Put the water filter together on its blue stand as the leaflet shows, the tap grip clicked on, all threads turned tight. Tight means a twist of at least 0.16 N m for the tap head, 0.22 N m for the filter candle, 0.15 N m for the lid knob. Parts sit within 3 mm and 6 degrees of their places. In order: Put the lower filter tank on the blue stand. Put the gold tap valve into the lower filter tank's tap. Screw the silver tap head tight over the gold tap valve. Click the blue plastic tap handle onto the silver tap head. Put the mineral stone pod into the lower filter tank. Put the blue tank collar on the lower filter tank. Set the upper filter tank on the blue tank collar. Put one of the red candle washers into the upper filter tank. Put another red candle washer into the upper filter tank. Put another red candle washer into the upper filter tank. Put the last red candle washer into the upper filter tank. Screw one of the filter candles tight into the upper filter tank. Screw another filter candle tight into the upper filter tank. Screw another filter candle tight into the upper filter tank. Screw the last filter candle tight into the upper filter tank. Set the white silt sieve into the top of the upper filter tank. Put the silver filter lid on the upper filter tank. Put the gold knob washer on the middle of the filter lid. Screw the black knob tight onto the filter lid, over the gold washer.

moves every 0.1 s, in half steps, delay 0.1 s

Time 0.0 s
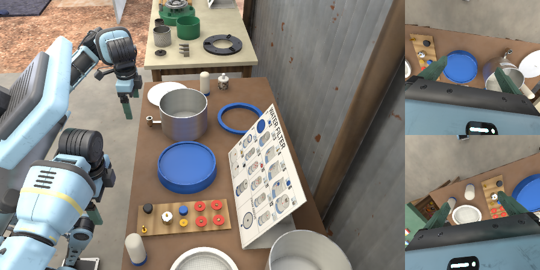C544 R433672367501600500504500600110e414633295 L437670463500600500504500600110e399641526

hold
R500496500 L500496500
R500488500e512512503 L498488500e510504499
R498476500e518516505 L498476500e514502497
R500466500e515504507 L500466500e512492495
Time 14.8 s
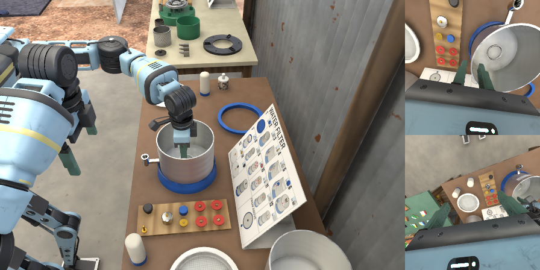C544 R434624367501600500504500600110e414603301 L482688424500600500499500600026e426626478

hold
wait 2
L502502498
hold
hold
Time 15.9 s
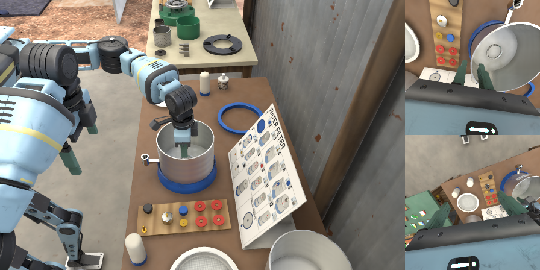C544 R434623368501600500504500600110e415603302 L483688425500600501499499600026e427626478

B513522506
B516526507
B519530508
B520532509
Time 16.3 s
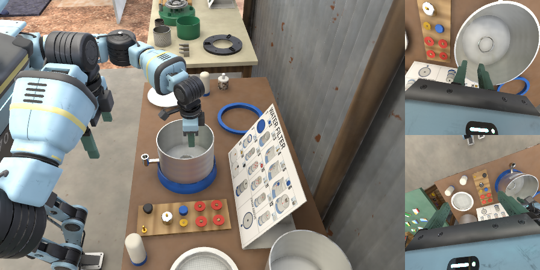C544 R441623381501600500502500600110e423603312 L489688438500600500497500600026e431626489

B521534509
B522536509
B522536509
B521535510
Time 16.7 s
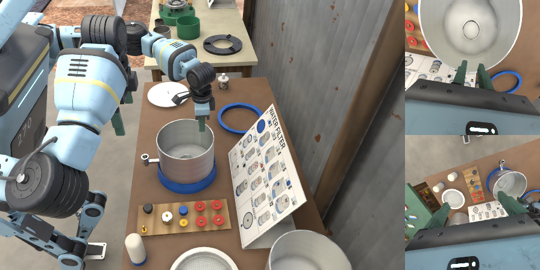C544 R451623397501600500500500600110e435603330 L497688455500600500495500600026e438626506

B520533509
B519531508
B517527507
B514523506
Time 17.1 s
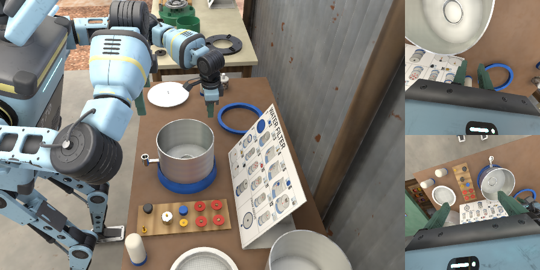C544 R460624415501600500497500600110e446603347 L504688475500600500492500600026e445626524

B511518505
L498498498 B508513504
B505507502
hold
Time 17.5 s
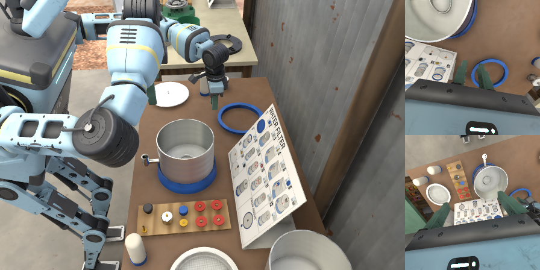C544 R466623426501600500495500600110e452603357 L509688486500600500490500600026e448626534

hold
hold
hold
hold
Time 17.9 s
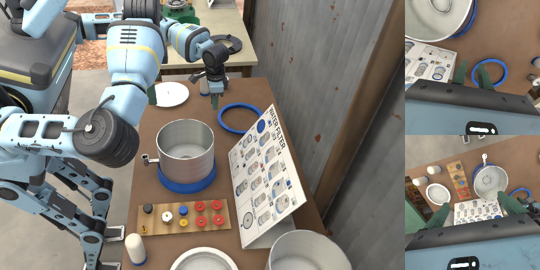C544 R466623425501600500495500600110e453603358 L509688486500600500490500600026e449626534

hold
hold
hold
hold
R495520490500506500500e493500480
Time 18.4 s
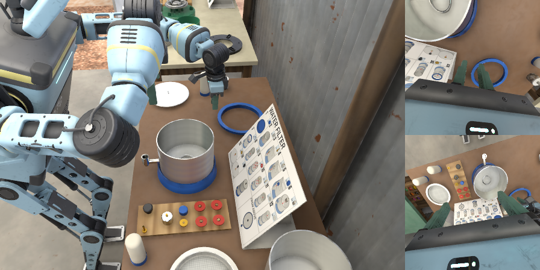C544 R466623425501600500495500600110e453603358 L509688486500600500490500600026e449626534

R490544479500514500460e483496459
R488568467500522500460e474494442
R483586459500528500460e467498432
R481594455500530500460e469516436
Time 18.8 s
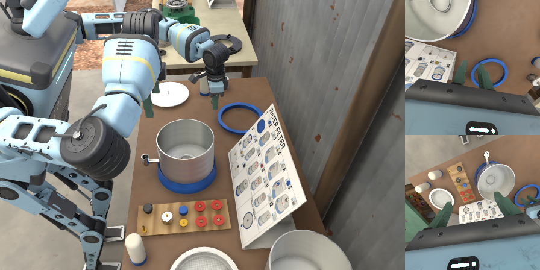C544 R464632421501600500505500600096e449603350 L509688486500600500490500600026e449626534

R481596453500532502460e474538442
R481600453500532502460e474550446
R481596453500532500470e470548448
R479598453500532500500e466548448
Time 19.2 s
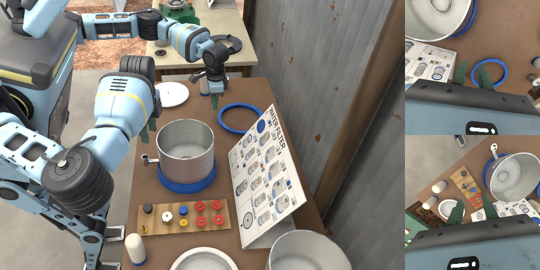C544 R460656410500600499532500595034e443610337 L509688486500600500490500600026e449626534

R479600453500532500500e465554452
R481598453500532500500e463558457
R481598453500532500500
R481598453500532500500
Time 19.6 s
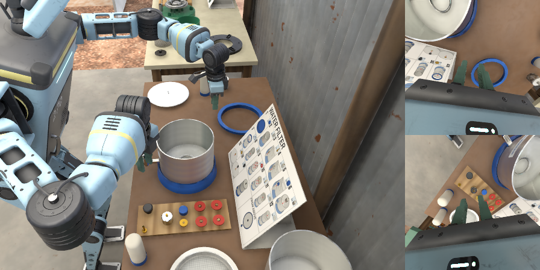C544 R455678400500600500554500584026e436621327 L509688486500600500490500600026e449626534

R481596453500532500500
R481596455500532500500
R481594457500530500500
R483586461500526500500
